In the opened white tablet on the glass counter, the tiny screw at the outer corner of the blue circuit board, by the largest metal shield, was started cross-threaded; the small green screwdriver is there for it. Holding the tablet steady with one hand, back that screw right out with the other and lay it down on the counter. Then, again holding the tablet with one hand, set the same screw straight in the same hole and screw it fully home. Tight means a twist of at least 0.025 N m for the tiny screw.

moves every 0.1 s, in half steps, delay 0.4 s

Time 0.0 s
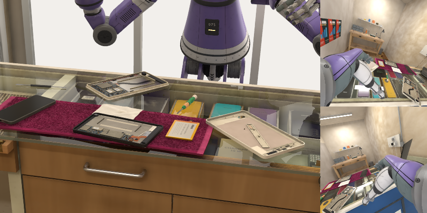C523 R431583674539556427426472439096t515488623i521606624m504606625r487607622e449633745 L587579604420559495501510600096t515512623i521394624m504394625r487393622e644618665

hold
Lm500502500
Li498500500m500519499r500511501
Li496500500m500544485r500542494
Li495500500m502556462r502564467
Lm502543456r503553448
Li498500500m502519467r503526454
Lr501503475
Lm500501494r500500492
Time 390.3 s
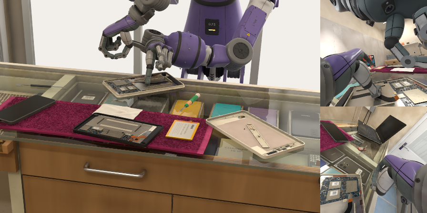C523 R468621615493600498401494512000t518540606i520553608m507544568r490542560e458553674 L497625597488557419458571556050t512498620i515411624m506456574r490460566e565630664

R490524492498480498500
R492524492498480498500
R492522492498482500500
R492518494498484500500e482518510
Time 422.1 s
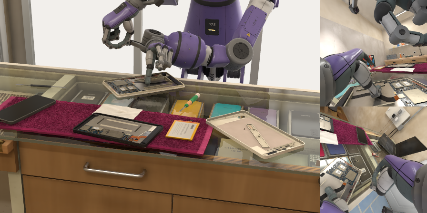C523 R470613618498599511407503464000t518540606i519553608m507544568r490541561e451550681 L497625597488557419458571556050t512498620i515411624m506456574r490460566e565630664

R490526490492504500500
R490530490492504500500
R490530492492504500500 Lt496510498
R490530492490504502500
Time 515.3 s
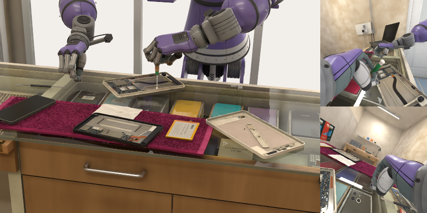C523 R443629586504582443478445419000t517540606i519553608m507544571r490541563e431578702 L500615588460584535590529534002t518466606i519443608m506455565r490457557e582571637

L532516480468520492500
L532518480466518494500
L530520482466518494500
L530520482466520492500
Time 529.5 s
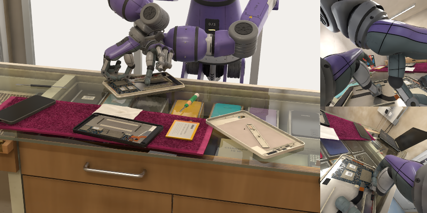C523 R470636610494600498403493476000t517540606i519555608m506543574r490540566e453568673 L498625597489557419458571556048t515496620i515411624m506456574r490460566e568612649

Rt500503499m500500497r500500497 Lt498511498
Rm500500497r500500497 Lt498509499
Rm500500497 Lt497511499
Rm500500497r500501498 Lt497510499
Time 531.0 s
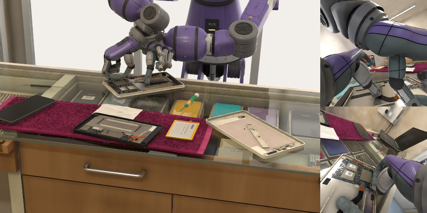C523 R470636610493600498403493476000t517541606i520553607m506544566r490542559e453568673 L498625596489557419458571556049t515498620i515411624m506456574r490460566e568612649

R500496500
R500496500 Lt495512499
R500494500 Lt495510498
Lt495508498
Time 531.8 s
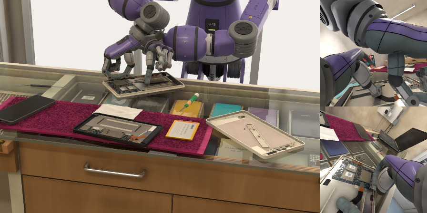C523 R470635610493600498403493476000t517541606i520553607m506544566r490542559e453567673 L497625596489557419458571556049t514497620i515411624m506456574r490460566e567612649

R498502498 Lt495509498
Lt495511498
Lt495508498
hold
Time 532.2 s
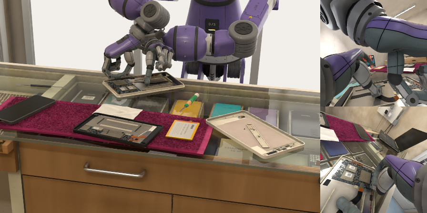C523 R470635610493600498403493476000t517541606i520553607m506544566r490542559e453567673 L497625597489557419458571556049t514498620i515411624m506456574r490460566e567612649

hold
R498498500500486500500 Lt495510499
R498494502500472500500 Lt495511499
R494494504500466500500e472486528 Lt495509499
R492496504500464500500
R490496506500464500500 Lt495511498
R488496506500464500500 Lt495510498
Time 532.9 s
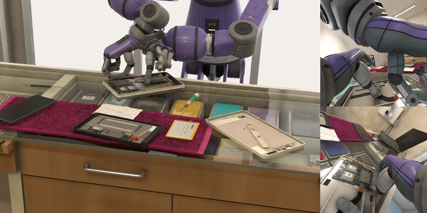C523 R470635610493600498404493473000t517541606i520553607m506544566r490542559e452567674 L497625597489557419458571556049t514497619i515411624m506456574r490460566e567612649

R488500508500466500500 Lt495508498
R488500508500466500500
R488498508500466498500e471498542
R486498508500464498500e473498542 Lt495510499
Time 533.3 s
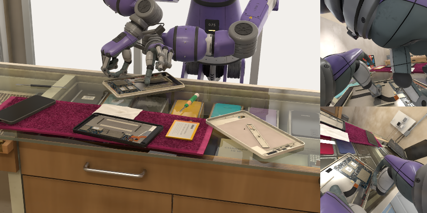C523 R469634611494600496414493449000t517541606i520553607m506544566r490542559e446565680 L497625597489557419458571556049t514497620i515411624m506456574r490460566e567613649

R486498508500464500500e473498544 Lt495511499
R488500508500464500500 Lt496508499
R490498506500466500500
R490500506500466500500 Lt495510498
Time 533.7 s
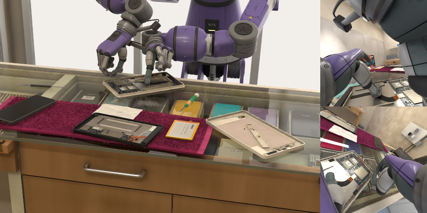C523 R466633613495600495429493430000t517541606i520553607m506544566r490542559e439565688 L497625597489557419458571556049t514497619i515411624m506456574r490460566e567613649

R492500504500466498500 Lt495508498
R494500502500464498500 Lt495511498
R496500500500464500500 Lt495508499
R498500498498466500500 Lt495510499
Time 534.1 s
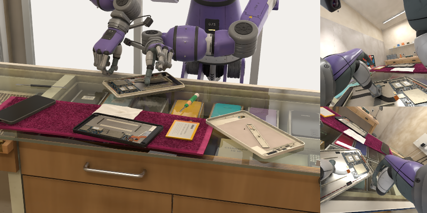C523 R464633614496600494450493414000t517541606i520553607m506544566r490542559e434566697 L497625597489557419458571556049t514497620i515411624m506456574r490460566e567612649

R500502498500466500500e494496520 Lt495511499
R500502500500466500500 Lt495508498
R500500498500464500500 Lt495511498
R500502500500464498500 Lt495508498
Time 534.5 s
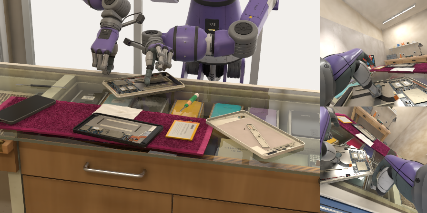C523 R463633615498600494473493404000t517541606i520553607m506544566r490542559e431567704 L497625597489557419458571556049t514497619i515411624m506456574r490460566e567612649

R500502498500464498500
R498502500500464500500
R498502498500466500500
R500502498500466500500 Lt495512498
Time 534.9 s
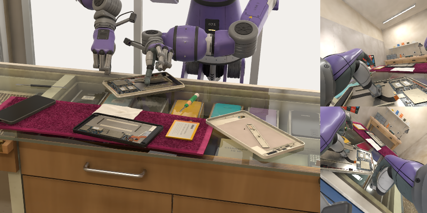C523 R463633615499600493498493400000t517541606i520553607m506544566r490542559e429567707 L497625597489557419458571556049t514497620i515411624m506456574r490460566e567612649

R500502498500464500500 Lt495508499
R500502500500464500500 Lt495511498
R500504500500466500500e502508490
R500502500500464500500
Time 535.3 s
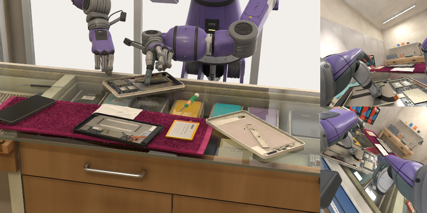C523 R463633615502600493523493403000t517541606i520553607m506544566r490542559e429568708 L497625597489557419458571556049t514497619i515411624m506456574r490460566e567612649

R500502498500464500500 Lt495509499
R500504498500464500500
R500506498500464500500 Lt495508499
R500504500500466500500
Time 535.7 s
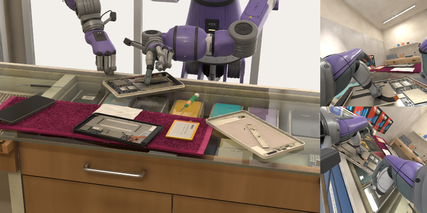C523 R463634614504600494547493412000t517541606i520553607m506544566r490542559e429570707 L497625597489557419458571556049t514498619i515411624m506456574r490460566e567612649

R502506500500466500500 Lt495511498
R502508500500468500500 Lt495510498
R500510498500478500500 Lt495508498
R498510498
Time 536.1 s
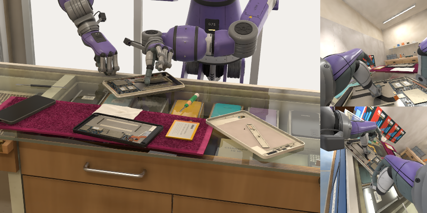C523 R463634614505600495568493427000t517541606i520553607m506544566r490542559e430573703 L497625597489557419458571556049t514497620i515411624m506456574r490460566e567612649

R498508500
R500506500 Lt495511498
R500506500500500502500 Lt495508499
Lt495511499
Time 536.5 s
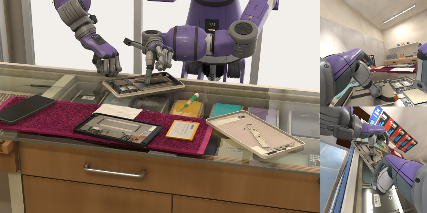C523 R463636614506600496582493443000t517541606i520553607m506544566r490542559e432576699 L497625597489557419458571556049t514497620i515411624m506456574r490460566e567612649

hold
Lt495508498
Lt495509498
Lt495511498
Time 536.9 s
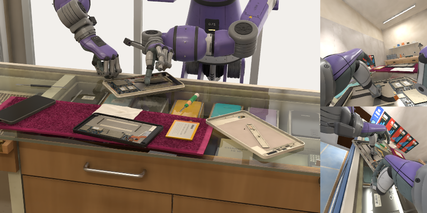C523 R463637614506600496582493444000t517541606i520553607m506544566r490542559e432577699 L497625597489557419458571556049t514498619i515411624m506456574r490460566e567612649

Lt495508499
hold
hold
R500502498
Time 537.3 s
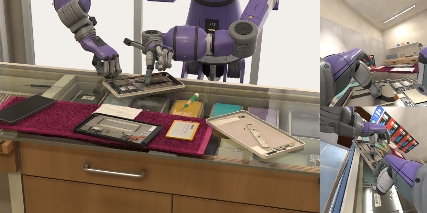C523 R463637614506600496582493444000t517541606i520553607m506544566r490542559e432577699 L497625597489557419458571556049t514497620i515411624m506456574r490460566e567612649

R500498498 Lt495508498
R500494498 Lt495510498
R498492496 Lt495508498
R496494492e504492492 Lt495510498
R496496490e506490488 Lt495509499
R496498490e504498492 Lt495511499
R496500490e504502492
Lt496509499
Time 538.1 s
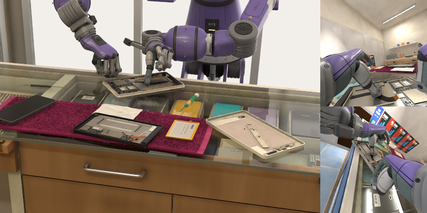C523 R463636614505600496582493444000t517541606i520553607m506544566r490542559e432576699 L497625597489557419458571556049t514497619i515411624m506456574r490460566e567612649

Lt495509498
Lt496510498
Lt496507498
hold
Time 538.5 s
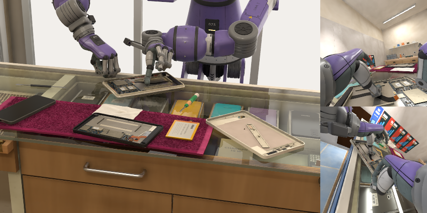C523 R462635612505600496582494444000t517541606i520553607m506544566r490542559e433576697 L497625597489557419458571556049t514497620i515411624m506456574r490460566e567613649

hold
Lt495510499
Lt495511499
Lt495509499
Lt495510498
Lt495507498
R500500506
R500500514 Lt496508499
R498502520
R498504520
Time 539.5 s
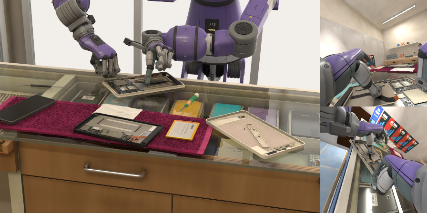C523 R462635612505600496582493444000t517541606i520553607m506544566r490542559e433576697 L497625597489557419458571556049t514498620i515411624m506456574r490460566e567612649

R500506514 Lt495510498
R500508508
R500508502
R500506500 Lt495510499
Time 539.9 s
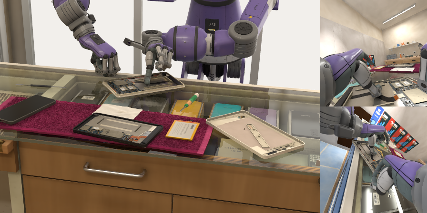C523 R462635615505600496582493444000t517541606i520553607m506544566r490542559e432576699 L497625597489557419458571556049t514497620i515411624m506456574r490460566e567612649

R500504498
R500504500
R500504500
hold
